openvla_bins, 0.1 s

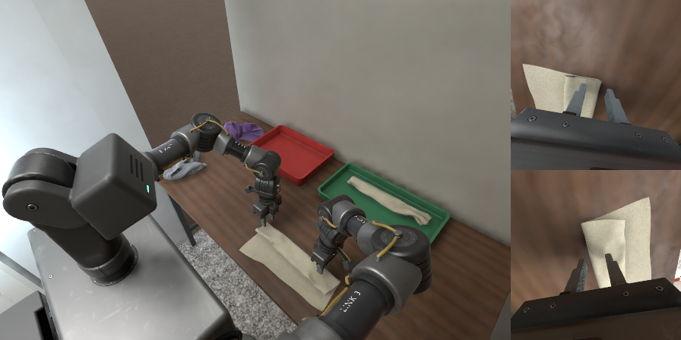R 235 329 925, 4 76 65, -73 46 -50, 35. L 50 202 1084, 4 75 66, 73 -47 50, 35. Base. Camera 1755, -9 -72 -68

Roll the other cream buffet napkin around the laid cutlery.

128 130 130 128 128 128 80 128 130 130 128 128 128 81 128 128 128
